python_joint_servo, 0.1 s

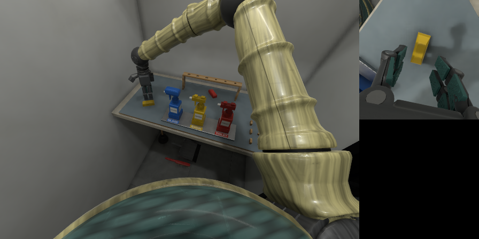R joints 118 9 42 84 -50 -57 -38, 825 19 96, -1 0 -100, 100 -4 -1, 56. Torso joints 658. Camera 126 -18 643, 63 -15 -76, -22 -97 0
arm.servo_j([2.068, 0.160, 0.737, 1.461, -0.875, -0.999, -0.659])
arm.gripper.move(0.056)
torso.move(0.658)

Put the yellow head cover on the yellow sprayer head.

arm.servo_j([2.063, 0.160, 0.734, 1.463, -0.879, -0.991, -0.661])
